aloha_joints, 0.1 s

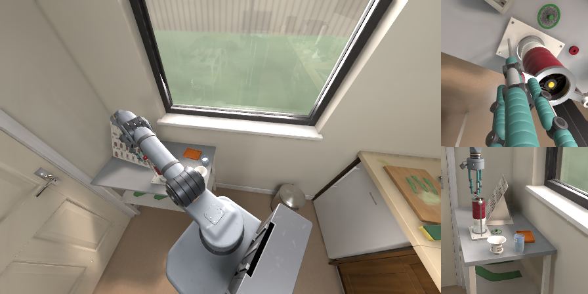R joints 4 4 68 46 -21 78 -35, 718 -71 248, 0 1 -100, 10 -99 -1, 37. Torso joints 937. Base. Camera -13 106 989, 40 -54 -75, -80 -60 0
[0.061, 0.065, 1.191, 0.810, -0.372, 1.354, -0.614, 0.29, 0.937, 0.000, 0.000, 0.000]

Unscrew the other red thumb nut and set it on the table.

[-0.063, 0.225, 1.198, 0.795, -0.374, 1.356, -0.136, 0.29, 0.938, 0.000, 0.000, 0.000]
